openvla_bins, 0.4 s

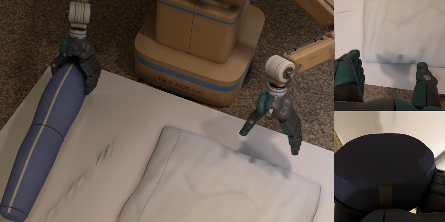R -352 -110 1730, -15 91 38, 98 20 -8, 108, tips 0 -70 180, 43 65 183, 14 65 183, -14 65 183, -43 65 183. L 366 89 1605, 1 85 53, -92 -20 34, 156, tips 0 97 180, 43 -93 183, 14 -93 183, -14 -93 183, -43 -93 183. Camera 1673, 5 -57 -82

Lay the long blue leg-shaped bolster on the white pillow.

182 157 91 130 101 89 150 128 128 127 128 128 128 128 128 128 128 128 128 128 128 128 128 128 128 128 128 128 255 128 128 128 128 128 128 128 128 128 128 128 128 128 128 128
